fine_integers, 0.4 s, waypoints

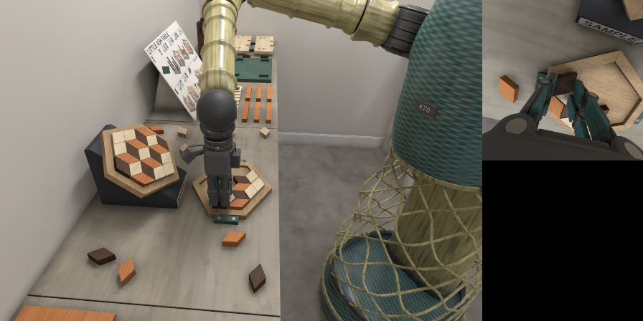R 704 -99 50, 0 0 -100, -48 -88 0, 30. Base. Camera 900 472 584, -33 -74 -58, -92 40 0
70424,-9916,5006,-30395,7772,-19,2979,0,0,0

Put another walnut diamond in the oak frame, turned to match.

70369,-9905,4555,-30396,7766,-11,4426,2,0,2
